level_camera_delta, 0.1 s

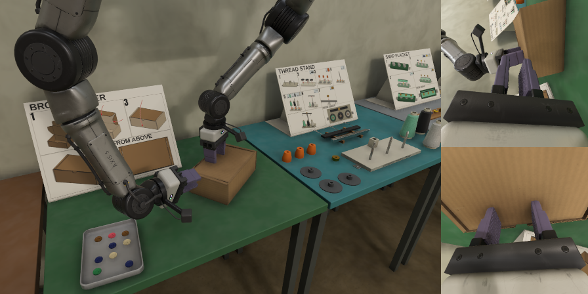R -20 455 789, 1 100 0, -46 0 -89, 50. L -78 434 621, 71 14 69, -36 91 19, 18. Base. Camera 541, 0 48 88, 100 0 0

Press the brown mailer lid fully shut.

R500495500500500500500 L499498499 B500500500
